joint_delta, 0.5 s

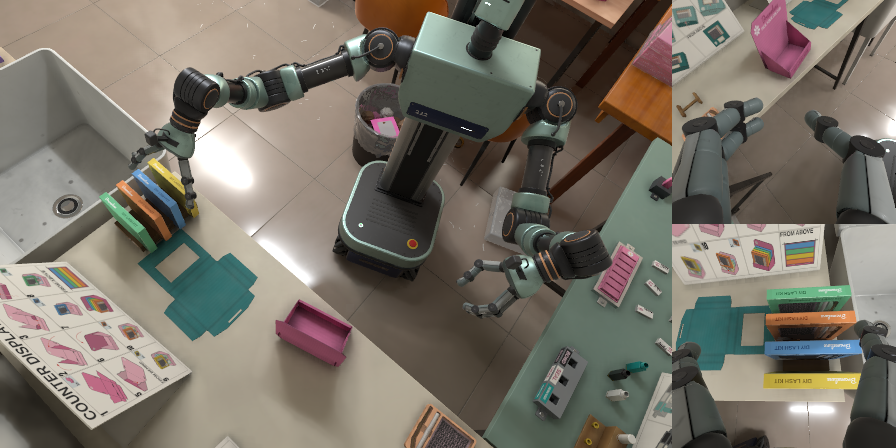R joints 48 52 82 40 -91 99, 630 -594 179, 65 -20 -74, -33 -94 -4, 126, tips 0 -93 134, 12 79 144, -12 102 130. L joints 58 8 91 51 -110 47, 643 131 219, 41 -65 -64, -90 -38 -20, 43, tips 0 31 145, 12 -30 146, -12 -30 147. Torso joints 531. Base. Camera 1022 -144 1039, -46 -4 -89, -32 94 12

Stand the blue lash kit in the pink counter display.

R445551472529560530500t500499500i500501501m500500500 L500500499500500500501t500500500i500500500m500501499 B500500500
